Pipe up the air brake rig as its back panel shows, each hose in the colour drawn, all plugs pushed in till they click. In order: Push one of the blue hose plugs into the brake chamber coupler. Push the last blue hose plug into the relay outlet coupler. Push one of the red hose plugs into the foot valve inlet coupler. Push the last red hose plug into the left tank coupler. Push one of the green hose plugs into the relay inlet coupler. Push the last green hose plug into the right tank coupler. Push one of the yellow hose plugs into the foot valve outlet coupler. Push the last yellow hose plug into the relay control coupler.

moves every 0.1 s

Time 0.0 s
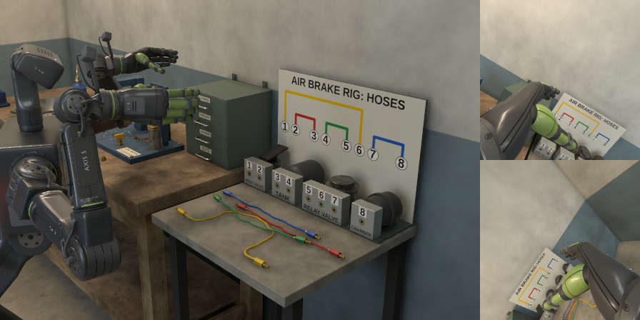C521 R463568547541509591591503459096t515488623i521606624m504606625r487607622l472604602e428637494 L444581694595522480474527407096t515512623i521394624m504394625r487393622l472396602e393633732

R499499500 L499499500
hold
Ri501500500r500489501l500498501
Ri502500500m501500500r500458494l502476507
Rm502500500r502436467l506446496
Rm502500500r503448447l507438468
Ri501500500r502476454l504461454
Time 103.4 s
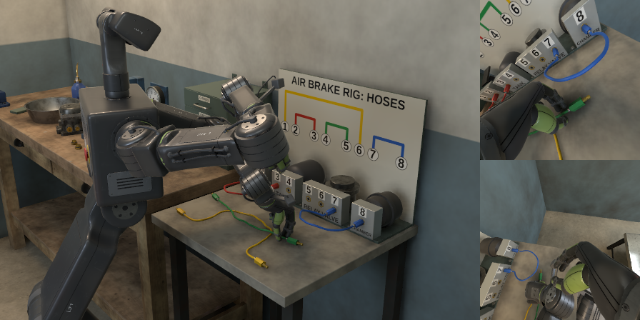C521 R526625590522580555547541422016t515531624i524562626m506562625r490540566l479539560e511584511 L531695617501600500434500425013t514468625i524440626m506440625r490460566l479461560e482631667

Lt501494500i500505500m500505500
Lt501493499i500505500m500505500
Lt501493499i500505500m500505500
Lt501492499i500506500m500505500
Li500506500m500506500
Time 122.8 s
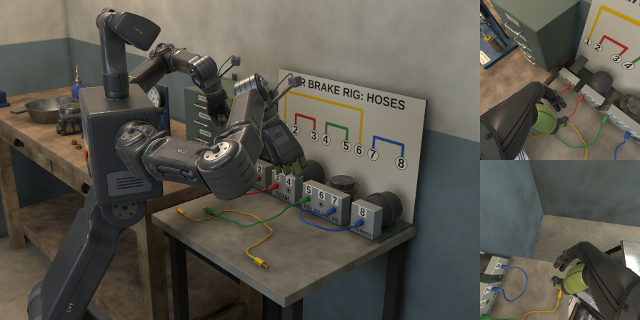C521 R534619567522580555547541422016t515531624i524562626m506562625r490540566l479539560e495591490 L498627673553580472515459410016t515469625i524438626m506438625r490460566l479461560e436583726

L493492503502503498500
L497496501
hold
hold
hold
B500500501
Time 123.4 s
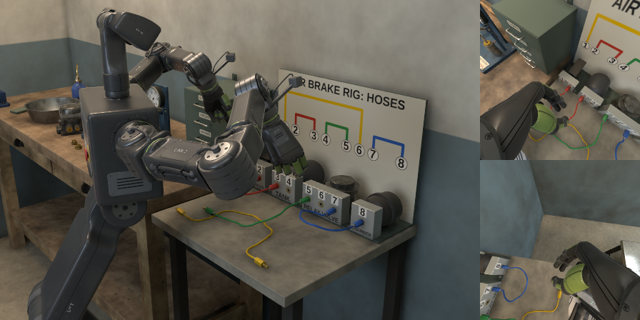C521 R534619567522580555547541422016t515531624i524562626m506562625r490540566l479539560e495591490 L496625673553580472512460409016t515469625i524438626m506438625r490460566l479461560e434583727

B500500508
B500500521
B500500536
B500500549
B500500559
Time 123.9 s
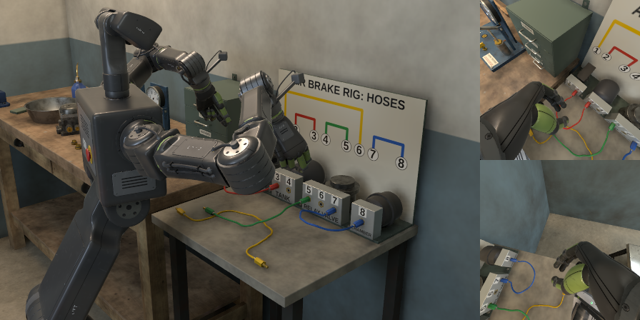C521 R537619578517580557555541427016t515531624i524562626m506562625r490540566l479539560e506591498 L489625681556580477521460411016t515469625i524438626m506438625r490460566l479461560e421583727

B500500566
B500500571
B500500573
B500500569
B500500564
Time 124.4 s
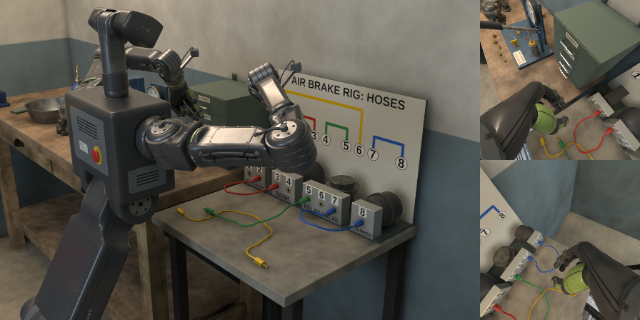C521 R538619610501580559572541444016t515531624i524562626m506562625r490540566l479539560e529591525 L465625697560580492543460419016t515469625i524438626m506438625r490460566l479461560e387583724

B500500555
B500500544
B500500530
B500500515
hold
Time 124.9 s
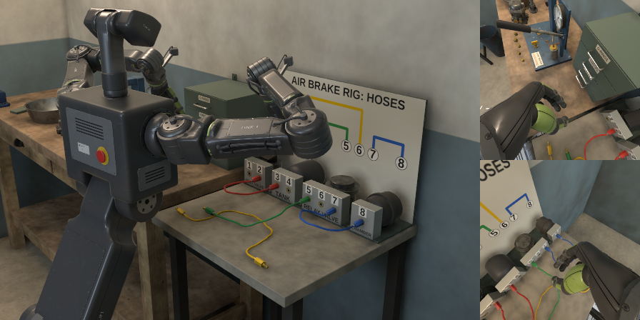C521 R535619628493581559579540455016t515531624i524562626m506562625r490540566l479539560e538591542 L450625702560580501554460426016t515469625i524438626m506438625r490460566l479461560e369583718

hold
R494505503498496500500 B500500500
R487512507496491499500
R481518512494487499500
R479521515493484498500
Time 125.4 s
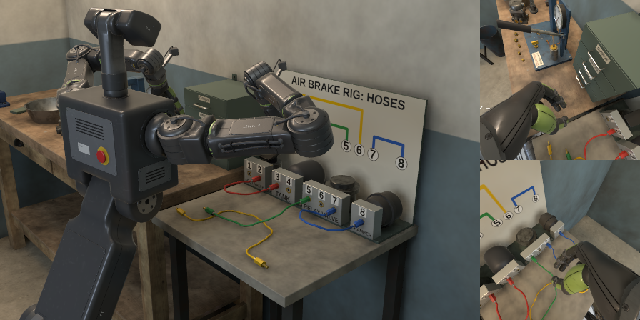C521 R530624630487584553585538462016t515531624i524562626m506562625r490540566l479539560e540591546 L450625702560580501555460426016t515469625i524438626m506438625r490460566l479461560e370583718

R478522517493483498500
R479522518493483498500
R479523518493483497500
R478523518493483496500
R477522517493483495500e503498535
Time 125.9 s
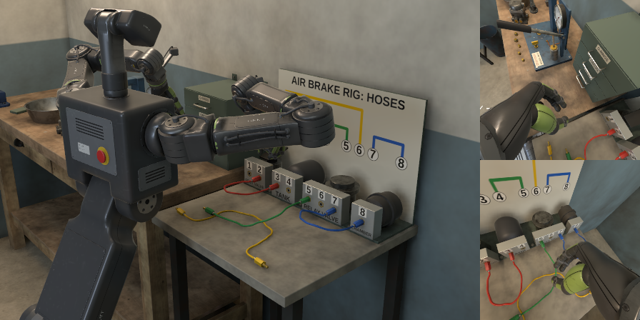C521 R519637640477591535595529486016t515531624i524562626m506562625r490540566l479539560e543591561 L450625702560580501555460426016t515469625i524438626m506438625r490460566l479461560e370583718

R476522517494483495500
R474523516495483495500
R474523515495483495500
R473523514495483494500
R473523512495483494500
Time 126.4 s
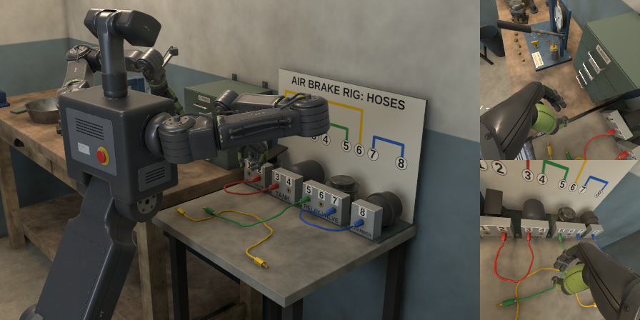C521 R505650649479596517597519515016t515531624i524562626m506562625r490540566l479539560e543592582 L450625702560580501555460426016t515469625i524438626m506438625r490460566l479461560e370583718

R472523510496483494500
R473522509497484493500
R473522507497484493500
R473523507497483493500
R473523507498483493500
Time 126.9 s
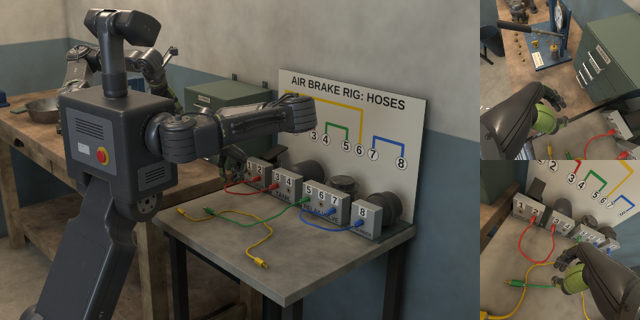C521 R492662653487599505591510541016t515531624i524562626m506562625r490540566l479539560e538598603 L450625703560580501555460426016t515469625i524438626m506438625r490460566l479461560e370583718

R473525507498483493500
R476532508499484493500
R480538508500487494500e481520528
R487537505500492496500
R495531501
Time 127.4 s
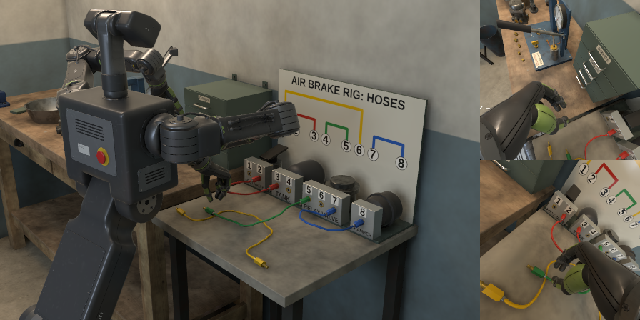C521 R480682658500600500576500565016t515531624i524562626m506562625r490540566l479539560e528607619 L450626703560580501555460427016t515469625i524438626m506438625r490460566l479461560e369583718

R499520499501499500500
R501511498
R501504498
hold
hold
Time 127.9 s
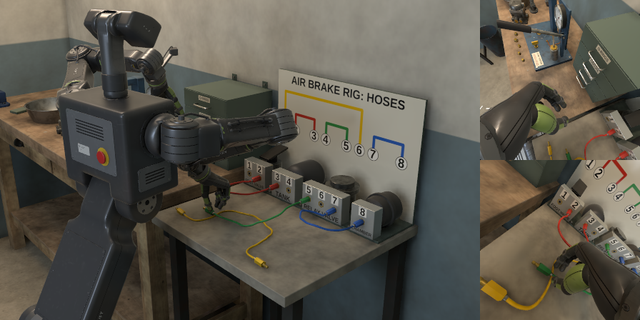C521 R480688658500600500575500566016t515531624i524562626m506562625r490540566l479539560e527611619 L450625703560580501555460426016t515469625i524438626m506438625r490460566l479461560e369583718

hold
hold
R501499498
R502499498
hold
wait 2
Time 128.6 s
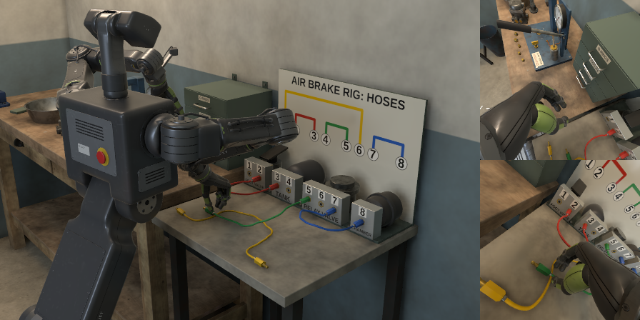C521 R480688658500600500575500566016t515531624i524562626m506562625r490540566l479539560e528611619 L450625703560580501555460426016t515469625i524438626m506438625r490460566l479461560e369583718

R502502496500501500500
R504504493499502500500
R504507493
R503509494500501500500
R502509497
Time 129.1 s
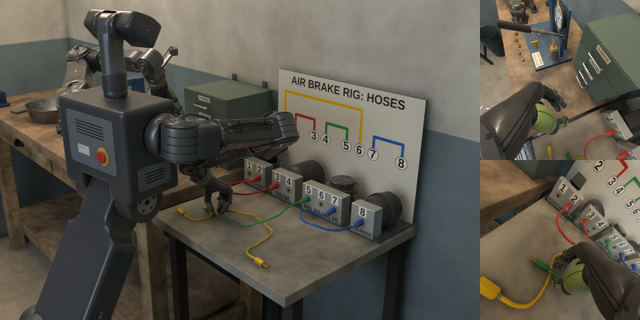C521 R482692656500600500577500564016t515531624i524562626m506562625r490540566l479539560e528613618 L450625703560580501555460426016t515469625i524438626m506438625r490460566l479461560e369583718

R501506499
R500503499
hold
hold
Rt500505500i500494500m500495500
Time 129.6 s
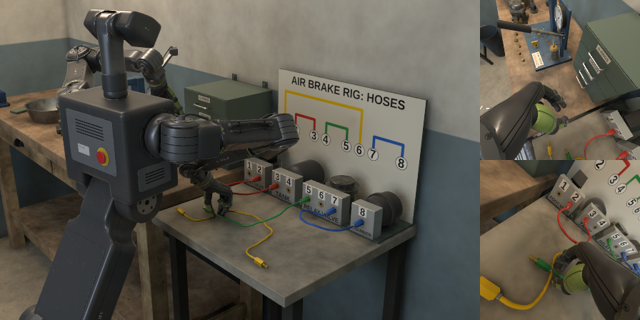C521 R482693656500600500577500564016t515531624i524562626m506562625r490540566l479539560e528614618 L450625703560580501555460426016t515469625i524438626m506438625r490460566l479461560e369583718

hold
Rt500505500i500494500m500495500
Rt500505500i500493500m500495500
Rt500505500i500494500m500495500
Rt500505500i500492499m500495500
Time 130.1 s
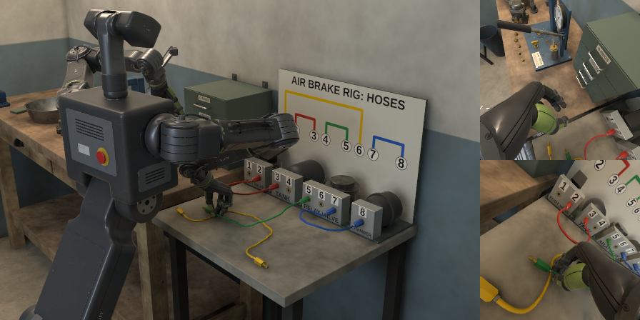C521 R482693656500600500577500564003t515536625i524554627m507555626r490540566l479539560e528614618 L450625703560580501555460426016t515469625i524438626m506438625r490460566l479461560e369583718

Rt500507499i500492498m500494499
Rt500504499i499496499m500493499
Rm500492499
Rt500516495i497492497m499493496
Rt503535485i494483493m498486491r500501498l500500498
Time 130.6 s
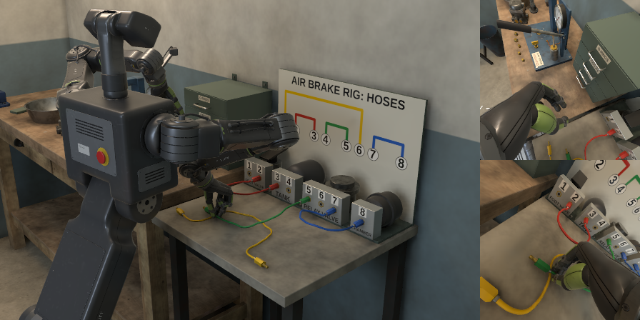C521 R482693656500600500577500564002t516535626i525552626m507552627r490540566l479539560e528614618 L450625703560580501555460426016t515469625i524438626m506438625r490460566l479461560e369583718

Rt506550471i491474487m497479484r500500497
Rt507553466i489474486m497475482l501500497
Ri488477488m499477484r500500497
Ri489476487r500500497l501501498
Rt507551467i489475486m498477484l500500498
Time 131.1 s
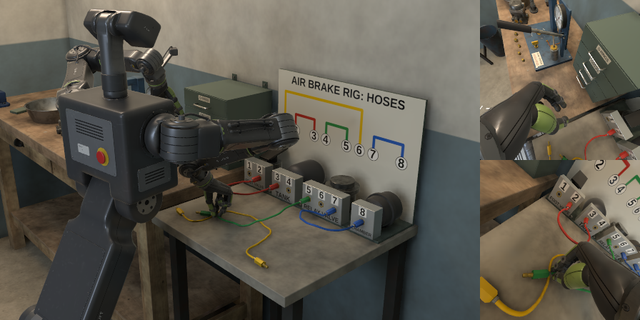C521 R482693656500600500577500564000t516538625i526550626m506551625r490540561l479540556e528614618 L450625703560580501555460426016t515469625i524438626m506438625r490460566l479461560e369583718

Rr500500497l500500498
Ri489474486l500500498
Rr500501497l500501498
R502497498l500501498
R506486499500502500500r500501498l500501498
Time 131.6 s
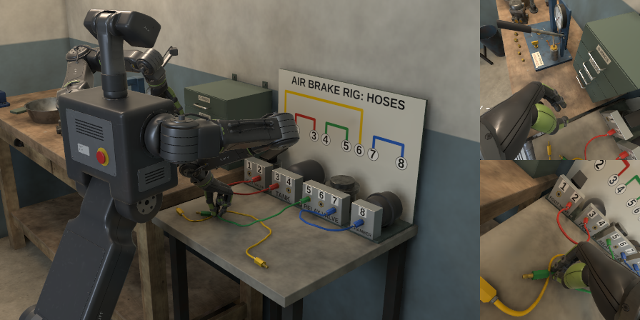C521 R482692656500600499577501564000t516539625i526551626m506551625r490541558l478541553e528614617 L450625703560580501555460426016t515469625i524438626m506438625r490460566l479461560e369583718

R510476499499504500500r500501498l500501498
R513471497498509501500
R514471495496515502500r500501499
R514475494496518502500r499502499
R513479494496518502500
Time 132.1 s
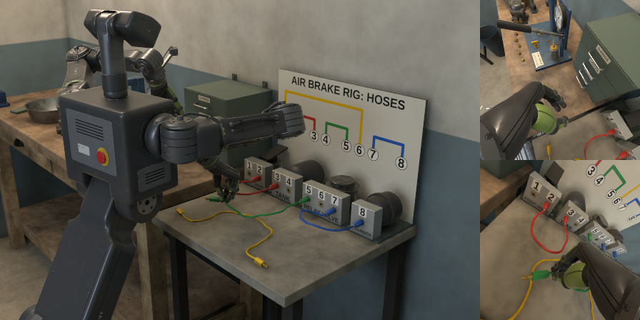C521 R489678654496600495590506544000t516539625i526551626m506551625r490543556l478542551e532606613 L450625703560580501554460426016t515469625i524438626m506438625r490460566l479461560e369583718

R512480494496518503500
R511480494496517503500e504483494
R510481494496517503500e501476497
R510481495497517503500e501474496
R510483495497518503500e500477495
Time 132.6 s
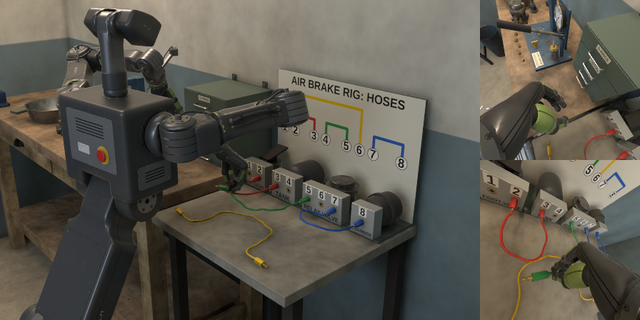C521 R494669651488599491598513516000t516539625i525551626m506551625r490543556l478542551e534596610 L450626703560580501555460426016t515469625i524438626m506438625r490460566l479461560e369583718

R511484496497518503500
R512491496497517504500
R515494497498517504500
R516498497498518504500
R516500498498518504500
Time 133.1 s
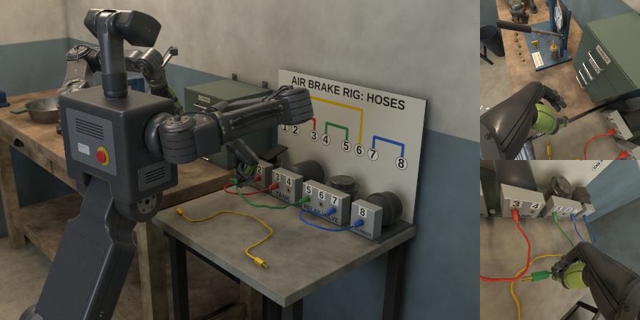C521 R502665650477597492595521478000t516539625i525551626m506551625r490543556l478542551e536593605 L450625703560580501555460426016t515469625i524438626m506438625r490460566l479461560e369583718

R516500499498517504500
R515499500499517504500
R515499500499518505500
R515500500500518505500
R514500501500517504500
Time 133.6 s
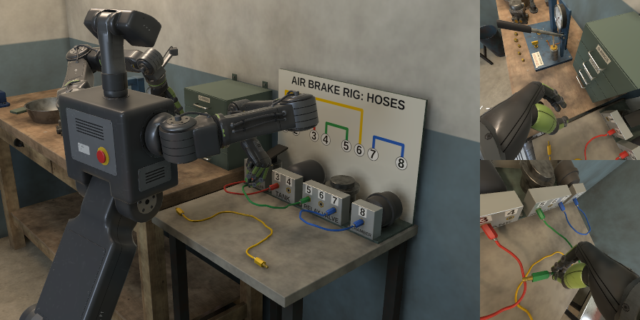C521 R509665651467595499582528451000t516539625i525551626m506551625r490543556l478542551e539595599 L450625703560580501555460426016t515469625i524438626m506438625r490460566l479461560e369583718

R514499502500517504500
R514499502500517504500
R514500503501518504500
R513500504502518505500
R513499504502518505500
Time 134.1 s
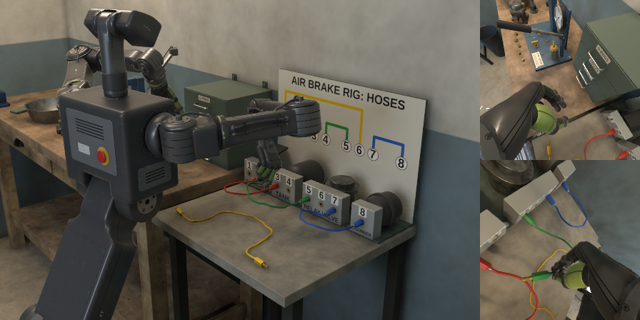C521 R517665654460591514556536426000t516539625i525551626m506551625r490543556l478542551e541598595 L450625703560580501555460426016t515469625i524438626m506438625r490460566l479461560e369583718

R514499504501517504500
R513499505502517504500e501500497
R513500506502517504500e501500497
R512501506503517504500e502505495
R508506506503518504500
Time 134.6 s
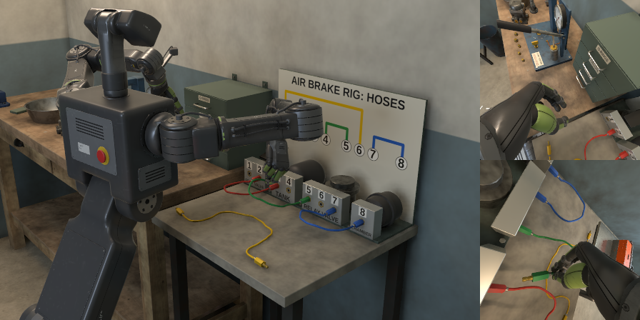C521 R524665657460587528530542414000t516539625i525551626m506551625r490543556l478542551e542600592 L450625703560580501554460426016t515469625i524438626m506438625r490460566l479461560e369583718

R504513506503518503500
R500521505503517503500
R497525504503517503500
R497526503503514502500
R498524503503510502500
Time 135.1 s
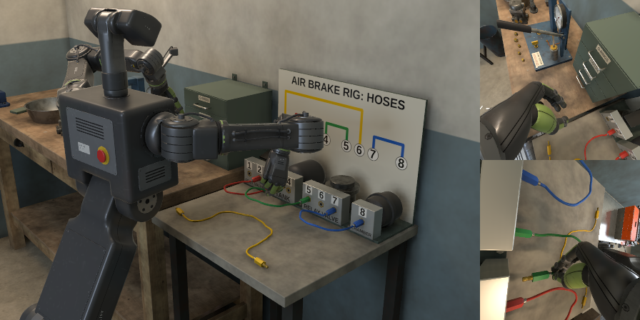C521 R525678661467583546498548412000t516539625i525551626m506551625r490543556l478542551e542607590 L450625702560580501555460426016t515469625i524438626m506438625r490460566l479461560e369583718

R500518502502507501500
R500511501501504500500
R500505500
R499501499
R499499499
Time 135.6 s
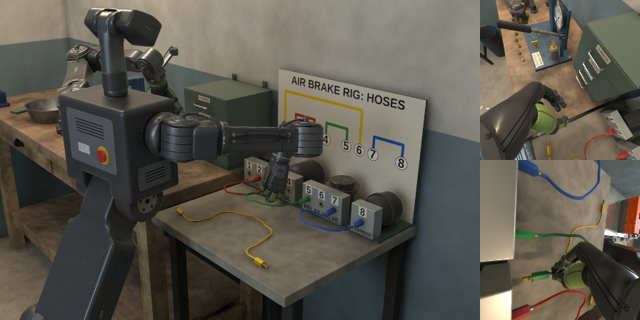C521 R525683662469582548493549413000t516539625i525551626m506551625r490543556l478542551e542611590 L450625702560580501555460426016t515469625i524438626m506438625r490460566l479461560e369583718

hold
hold
hold
hold
hold
hold
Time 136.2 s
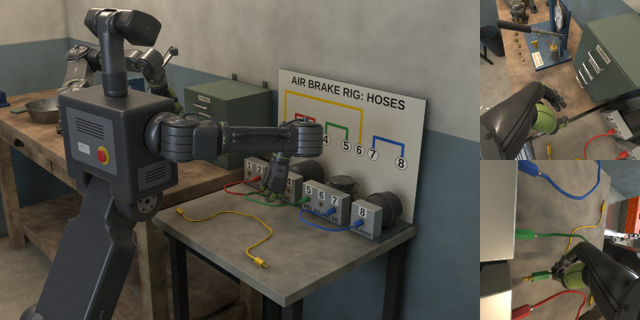C521 R525683662469582548493549413000t516539625i525551626m506551625r490543556l478542551e542611590 L450625702560580501555460426016t515469625i524438626m506438625r490460566l479461560e369583718

hold
R500499500
R501499502501501499500
R502498503
R502498503501500499500
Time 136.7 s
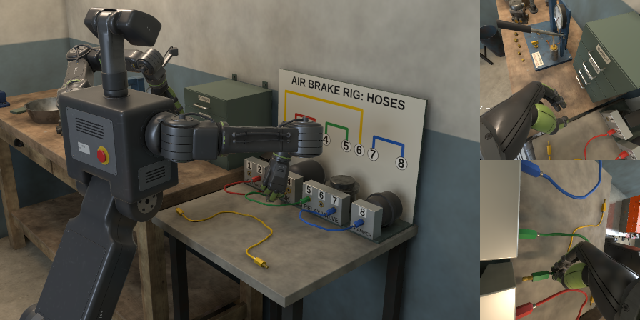C521 R526683663470582549493550413000t516539625i525551626m506551625r490543556l478542551e542611590 L450625702560580501555460426016t515469625i524438626m506438625r490460566l479461560e369583718

R502498504502500498500
R502498504502500498500
R502498503
R502499503501500498500
R503499503
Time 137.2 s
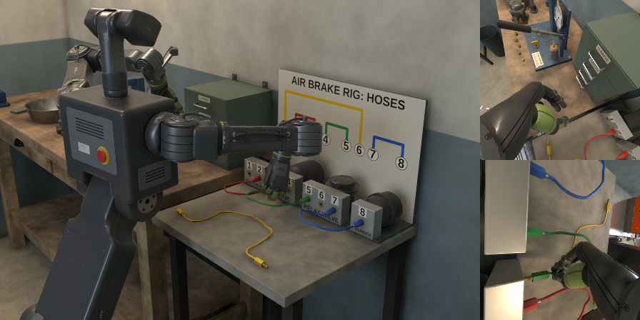C521 R527682666472581551495552415000t516539625i525551626m506551625r490543556l478542551e541610591 L450625702560580501555460426016t515469625i524438626m506438625r490460566l479461560e369583718

R503499503
R503498502
R503499502501500500500
R504499503
R505499503
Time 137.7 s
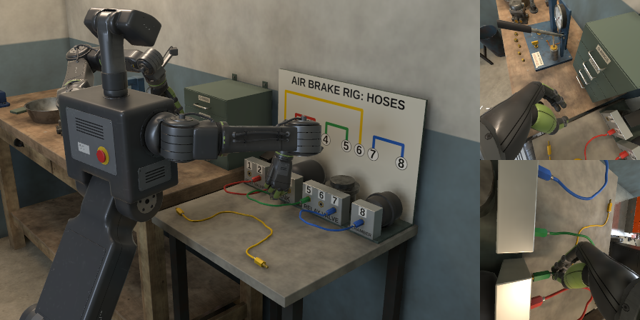C521 R529682668472581552495552415000t516539625i525551626m506551625r490543556l478542551e541611593 L450625702560580501554460426016t515469625i524438626m506438625r490460566l479461560e369583718

R505498504
R506498504
R508498505
R508498505
R507498505
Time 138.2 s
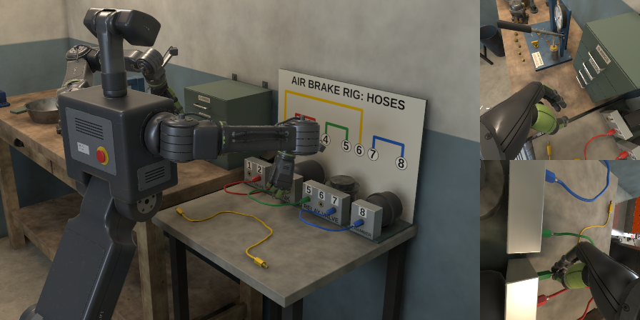C521 R531682669472581551495552415000t516539625i525551626m506551625r490543556l478542551e540611594 L450625702560580501555460426016t515469625i524438626m506438625r490460566l479461560e370583718

R508498505
R509498506
R511498506
R511497507
R512497508
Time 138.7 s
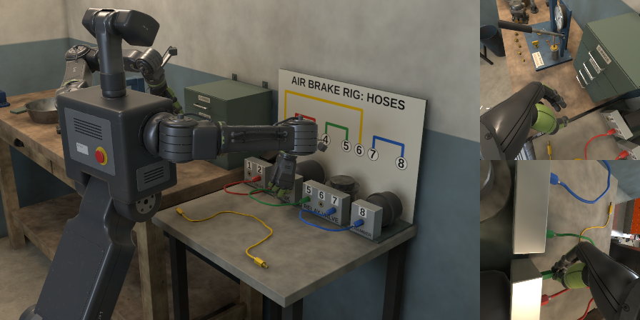C521 R532682669471581550495551414000t515539625i525551626m506551625r490543556l478542551e540611596 L449625702561580501554460426016t515469625i524438626m506438625r490460566l479461560e370583718

R513497509
R514497510i490473485
R514498509
R516497509
R517497509
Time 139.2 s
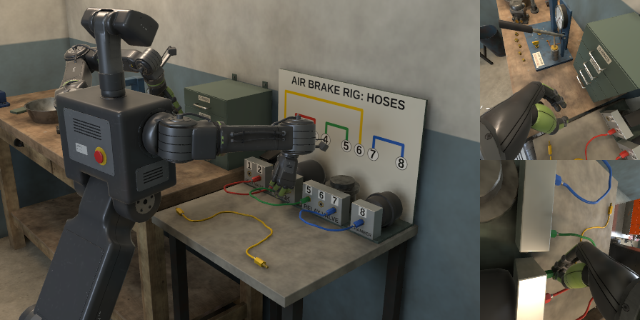C521 R533682671470581550495551414000t515540625i525552626m506551625r490543556l478542551e539612598 L449625702561580501554460426016t515469625i524438626m506438625r490460566l479461560e370583718

hold
R503501501500500500500
hold
hold
R507500504
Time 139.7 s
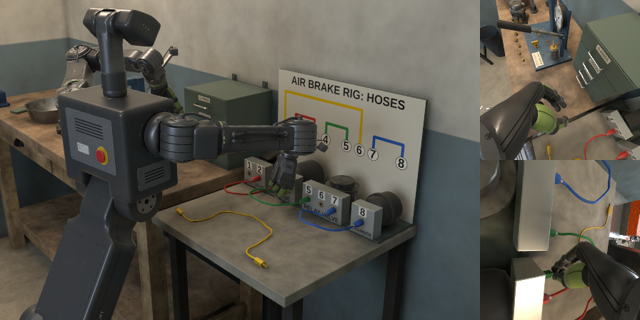C521 R532682670468582548496550413000t515540625i525552626m506551625r490543556l478542551e539612598 L450625702560580501554460426016t515469625i524438626m506438625r490460566l479461560e370583718

hold
hold
R505500502t507547470i490474486m498478485
R502499499t504532484i495486493m499488492r500500503l501499502
R500498498t501506496i498503499m500503498r501496505l501498505
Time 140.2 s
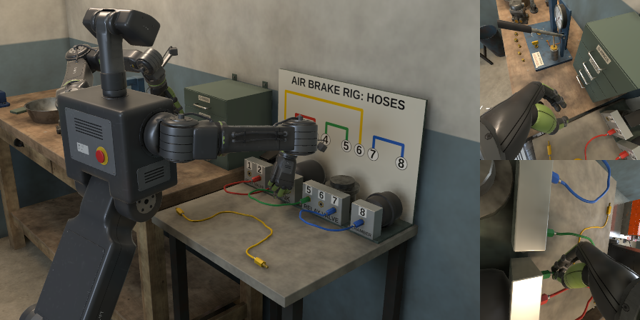C521 R531682670469581549495550414000t516540625i526552626m507551626r490543556l478541551e540612597 L450625702560580501554460426016t515469625i524438626m506438625r490460566l479461560e370583718

R500498497t499492499i499513500m500510499r500499507
R501497496t498490499m498511500r500499504l500499504
R502494494t499489500i498509498m499511501r500500503
R503486489t500495501i499502499m500505501r500500502l500500502
R503476483500499499500t500499501i500499500m500500501r500500502
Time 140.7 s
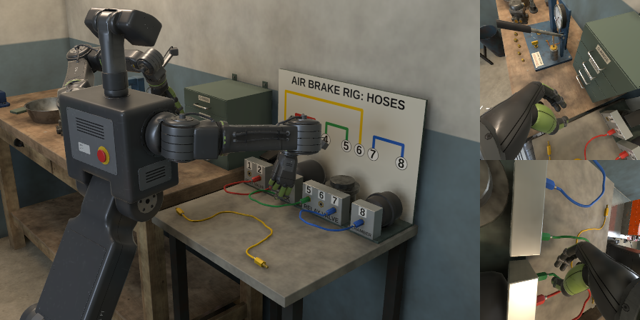C521 R533678667470581550496551414019t515530624i523564625m506565625r490541563l478539557e541610593 L450625703560580501554460426016t515469625i524438626m506438625r490460566l479461560e369583718

R501466479500496496500r500500502l500500502
R498460478501492492500i500498500m500498500
R493462482501489489500t500501500r500500502l501500501
R490467487501488488500r500499501l501500501
R488470489502488488500
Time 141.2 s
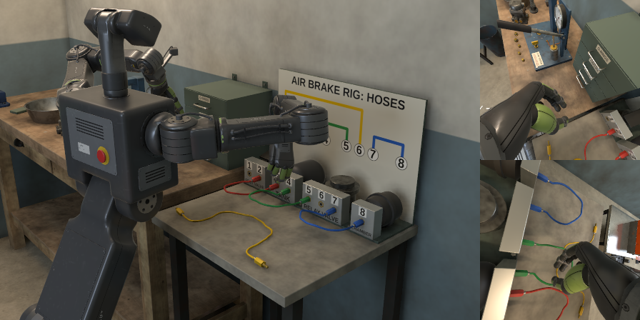C521 R530659657477585547520551416016t515531625i523562625m506563625r490540566l479539559e544599583 L450625702560580501555460426016t515469625i524438626m506438625r490460566l479461560e369583718

R488471489503488488500
R488471489503487487500e499480492
R488471489504487488500
R488471488504488488500
R489471489505488488500
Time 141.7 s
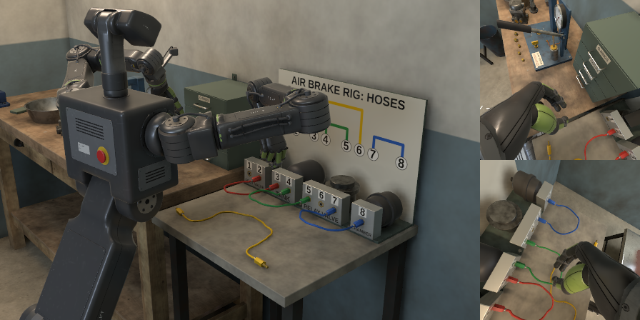C521 R524644651486586548550548428016t515531625i523562625m506563625r490540566l479539560e543589578 L450625702560580501555460426016t515469625i524438626m506438625r490460566l479461560e369583718

R489472489505488489500
R488472489506487489500
R488471488507487489500
R489472488507488490500
R491477490506490492500
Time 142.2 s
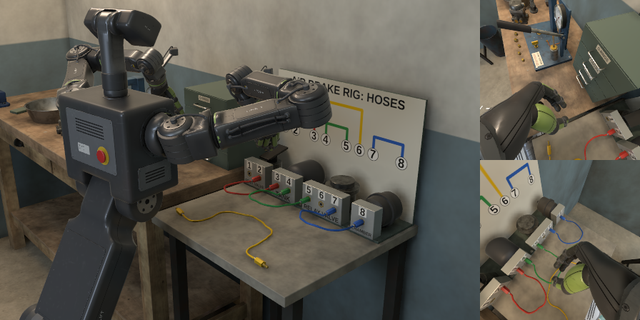C521 R518629646492582556574543448016t515531625i523562625m506563625r490540566l479539560e542583570 L450625702560580501554460426016t515469625i524438626m506438625r490460566l479461560e369583718

R493482492505492494500
R495488495503495496500
R497493497502497498500
hold
R499498499
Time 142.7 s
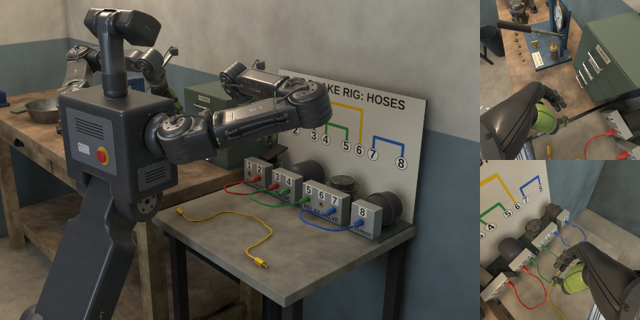C521 R516625644492580559580541455016t515531625i523562625m506563625r490540566l479539560e542581566 L450625702560580501555460426016t515469625i524438626m506438625r490460566l479461560e370583718

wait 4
R499500499
hold
hold
hold
B499500505
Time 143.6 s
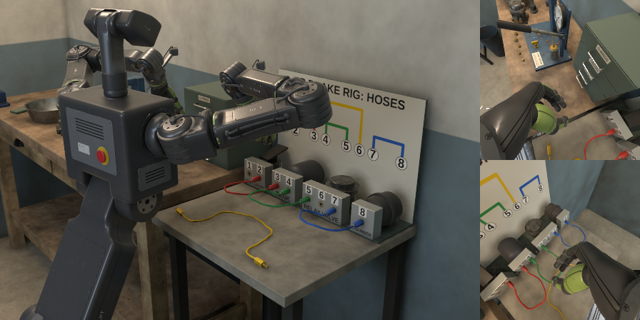C521 R516625644492580559579541455016t515531625i523562625m506563625r490540566l479539560e542581566 L450625702560580501555460426016t515469625i524438626m506438625r490460566l479461560e370583718

B497501519
B494502537
R497498500500500499500 B492502550
B491502556
B492502553
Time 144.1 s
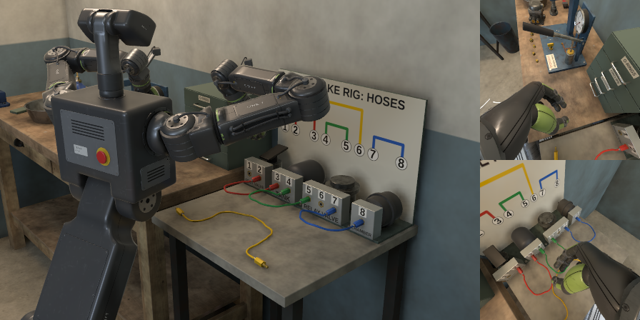C521 R508625654485580558584541465016t515531625i523562625m506563625r490540566l479539560e542581582 L435625704560580508563460433016t515469625i524438626m506438625r490460566l479461560e351583708

B493502541
B496501523
hold
hold
hold
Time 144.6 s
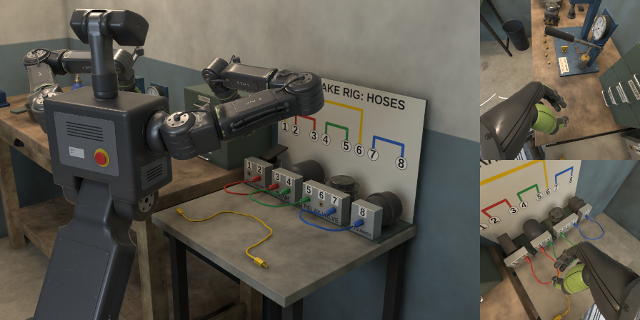C521 R500625662480580556588541474016t515531625i523562625m506563625r490540566l479539560e541581591 L422625704559580514569460440016t515469625i524438626m506438625r490460566l479461560e340583702

hold
hold
hold
R499499498
hold
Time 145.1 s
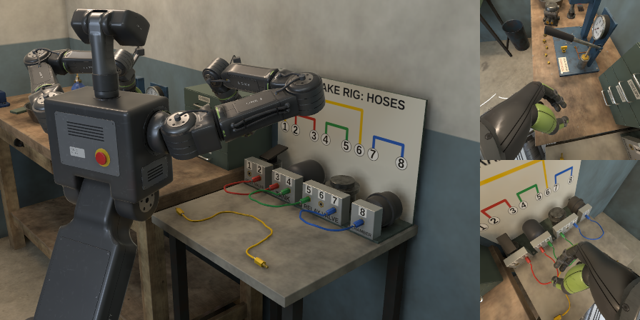C521 R500625661480580556588541474016t515531625i523562625m506563625r490540566l479539560e542581591 L422625704559580514569460440016t515469625i524438626m506438625r490460566l479461560e341583702

hold
hold
R494507501498496499500
R488516502495492498500
R483525503493489497500
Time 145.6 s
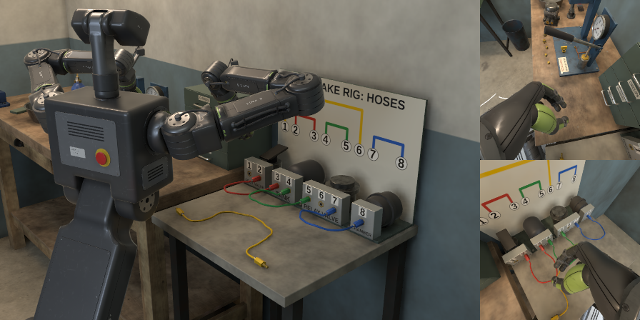C521 R498628662478583552589538477016t515531625i523562625m506563625r490540566l479539560e541582594 L422625704559580514569460440016t515469625i524438626m506438625r490460566l479461560e340583702

R479530504491487496500
R477532503491485495500
R476531502492485495500
R476532499492485494500
R476532497492486493500e485507535
